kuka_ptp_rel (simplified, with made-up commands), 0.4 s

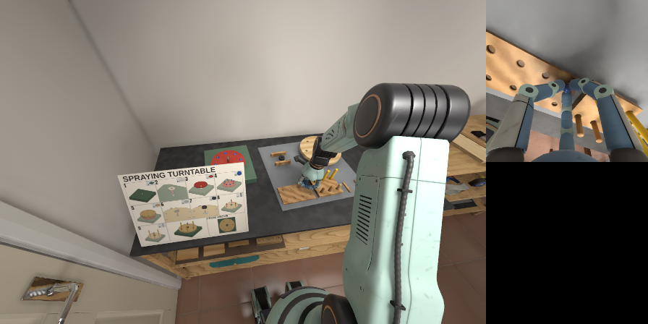R joints 20 34 105 5 34 63, 448 -169 30, 1 0 -100, 7 -100 1, 10, tips 0 -13 145, 11 6 146, -12 7 146. Torso joints 274. Base. Camera 51 199 692, 66 -10 -74, -14 -99 0

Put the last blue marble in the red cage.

PTP_REL {A1 0.04, A2 -1.35, A3 0.21, A4 -0.12, A5 1.11, A6 0.11}
GRIP(0.0)
